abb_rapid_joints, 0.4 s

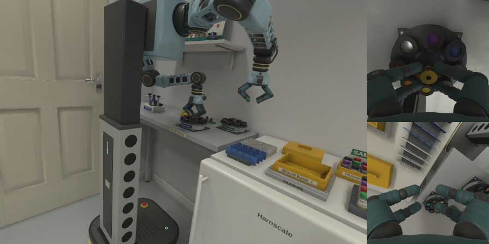R joints 92 124 -108 136 80 -69 -108, 270 -421 1048, 15 9 -98, -50 86 0, 24, tips 18 -20 109, 19 20 109, -19 20 109, -19 -20 109. L joints 19 -5 -68 90 16 -101 163, 279 -97 903, 0 0 -100, 5 -100 0, 16, tips 19 16 109, 19 -16 109, -19 -16 109, -19 16 109. Torso joints 855. Base. Camera -475 -759 1130, 69 68 -25, 71 -69 11
T_ROB_R: MoveAbsJ [91.9,124.0,-108.4,135.7,80.0,-69.4,-107.9], vmax, fine, tool0;
T_ROB_R: g_MoveTo 23.9;
T_ROB_R: Set_thumb [18.4,-20.0,108.8];
T_ROB_R: Set_index [18.6,20.1,108.9];
T_ROB_R: Set_middle [-18.6,20.1,108.8];
T_ROB_R: Set_ring [-18.6,-20.2,108.9];
T_ROB_L: MoveAbsJ [19.0,-4.6,-67.9,90.3,16.1,-101.3,163.4], vmax, fine, tool0;
T_ROB_L: g_MoveTo 16.3;
T_ROB_L: Set_thumb [18.6,16.2,109.3];
T_ROB_L: Set_index [18.6,-16.3,109.0];
T_ROB_L: Set_middle [-18.6,-16.3,109.1];
T_ROB_L: Set_ring [-18.6,16.4,109.0];
Set_torso [855.3];
Set_base [0.0,0.0,0.0];

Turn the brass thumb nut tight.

T_ROB_R: Set_thumb [18.4,-19.6,108.7];
T_ROB_R: Set_index [18.6,19.4,108.8];
T_ROB_R: Set_middle [-18.6,19.6,108.9];
T_ROB_R: Set_ring [-18.6,-20.4,109.1];
T_ROB_L: MoveAbsJ [18.5,-4.9,-67.7,90.2,15.2,-101.4,165.4], vmax, fine, tool0;
T_ROB_L: g_MoveTo 14.3;
T_ROB_L: Set_thumb [18.6,13.7,109.3];
T_ROB_L: Set_index [18.6,-13.7,109.1];
T_ROB_L: Set_middle [-18.6,-13.8,109.2];
T_ROB_L: Set_ring [-18.6,13.9,109.0];
Set_base [-0.2,0.1,0.0];
